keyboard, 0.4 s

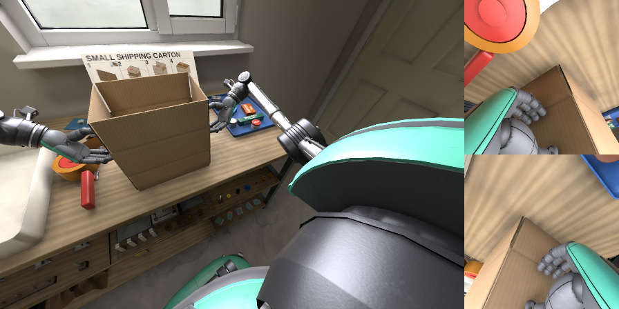R -80 364 493, -83 -2 -56, 9 98 -16, 49, tips 16 14 124, 21 77 125, 4 78 125, -12 79 122, -28 81 109. L -339 361 349, 91 0 42, -7 -99 16, 49, tips 16 -14 124, 21 -79 126, 4 -79 126, -12 -79 122, -28 -81 110. Base. Head -39 42. Camera 498, 7 75 66, 100 -9 0

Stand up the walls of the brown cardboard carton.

R> d12 w6 z15 thumb -1 -14 1 index 1 16 0 middle 0 13 0 ring 0 13 1 little 0 11 -1 L> a11 s7 z21 thumb -1 15 0 index 1 -14 0 middle 0 -15 0 ring 0 -12 0 little 0 -12 -1
